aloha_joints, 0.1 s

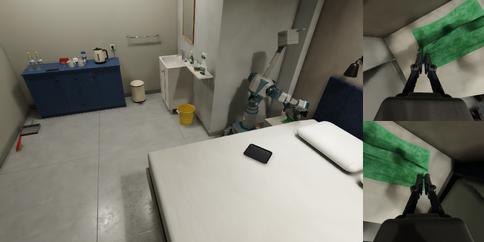R joints 89 21 -119 74 49 -44 50, 628 -130 429, 40 0 -91, 49 -84 21, 4. L joints 88 10 -117 70 53 -51 60, 613 41 435, 37 1 -93, -38 -91 -16, 4. Torso joints 133. Base. Camera -1384 -1871 1956, 22 80 -57, 97 -26 0
[1.535, 0.178, -2.040, 1.216, 0.918, -0.884, 1.044, 0.04, 1.549, 0.367, -2.069, 1.287, 0.853, -0.762, 0.865, 0.04, 0.133, 0.000, 0.000, 0.000]

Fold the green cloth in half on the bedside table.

[1.587, 0.224, -2.032, 1.375, 0.940, -0.950, 1.076, 0.06, 1.609, 0.430, -2.077, 1.441, 0.893, -0.838, 0.865, 0.06, 0.132, 0.000, 0.000, 0.000]
